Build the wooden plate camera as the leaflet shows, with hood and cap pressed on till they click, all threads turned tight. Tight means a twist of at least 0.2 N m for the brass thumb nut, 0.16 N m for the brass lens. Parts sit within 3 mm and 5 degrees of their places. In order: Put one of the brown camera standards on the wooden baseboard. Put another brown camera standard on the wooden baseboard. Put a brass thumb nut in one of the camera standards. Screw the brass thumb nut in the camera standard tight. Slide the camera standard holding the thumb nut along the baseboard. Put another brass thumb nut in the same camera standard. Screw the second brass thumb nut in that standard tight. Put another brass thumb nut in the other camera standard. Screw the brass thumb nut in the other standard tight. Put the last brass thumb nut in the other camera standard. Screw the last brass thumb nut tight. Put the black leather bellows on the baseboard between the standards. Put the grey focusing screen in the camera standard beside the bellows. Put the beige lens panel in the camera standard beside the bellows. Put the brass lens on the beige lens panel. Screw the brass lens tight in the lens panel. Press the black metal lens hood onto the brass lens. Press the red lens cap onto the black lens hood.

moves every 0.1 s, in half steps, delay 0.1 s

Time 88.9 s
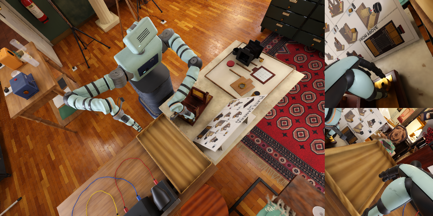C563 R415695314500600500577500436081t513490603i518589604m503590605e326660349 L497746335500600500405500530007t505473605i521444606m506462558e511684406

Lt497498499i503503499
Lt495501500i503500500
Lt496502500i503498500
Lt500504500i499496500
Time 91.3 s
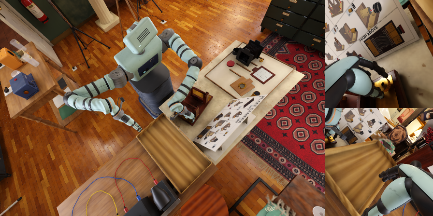C563 R415695314500600500577500436081t513490603i518589604m503590605e326660349 L497746335500600500405500530004t499471605i526447606m506462558e511685406

Lt511508500i489493500
Lt515507500i486495500
Lt511502500i489499500
Lt506496499i495505499
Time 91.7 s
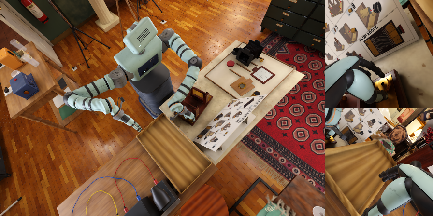C563 R415695314500600500577500436081t513490603i518589604m503590605e326660349 L497746335500600500405500530014t508478605i517439606m506462558e511685406

Lt502490498i500511498
Lt501488498i502512498
Lt498490498i502511498
hold
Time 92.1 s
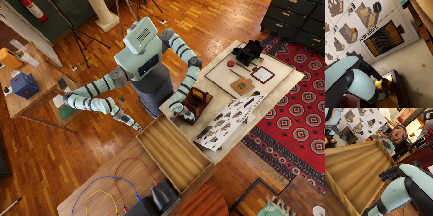C563 R415695314500600500577500436081t513490603i518589604m503590605e326660349 L497746335500600500405500530010t514475604i513442605m506462558e511685406

Lt497490497i503511497
Lt496489498i504512497
Lt496488498i505512497
Lt497487498i504513497
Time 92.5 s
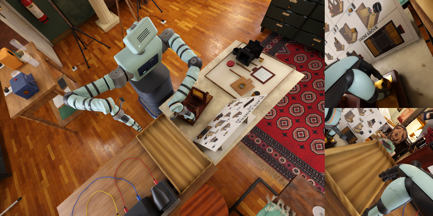C563 R415695314500600500577500436081t513490603i518589604m503590605e326660349 L497746335500600500405500530009t510475604i515443606m506462558e511685406

Lt498487498i503513497
Lt499487498i501513497
Lt501487498i499513497
Lt497499500i503502500
